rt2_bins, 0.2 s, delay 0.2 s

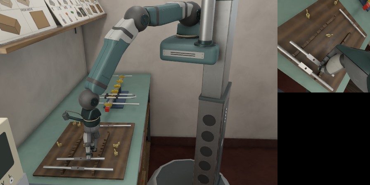R 264 589 48, -23 56 -80, 30 -74 -60, 0, tips 15 36 124, 16 56 126, 6 44 64. Base. Camera -258 1147 623, 43 -82 -39, -89 -46 -3

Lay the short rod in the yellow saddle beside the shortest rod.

0 131 119 152 128 128 130 254 128 128 128 128 128 128 128 128 128 128 128 128
